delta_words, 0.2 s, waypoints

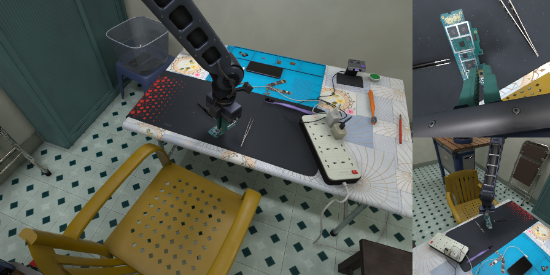R 44 634 567, 0 100 0, 66 0 -75, 8. Camera 666, -1 77 64, 100 1 0

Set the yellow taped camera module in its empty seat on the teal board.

R right 1 down 8 near 2 close 8
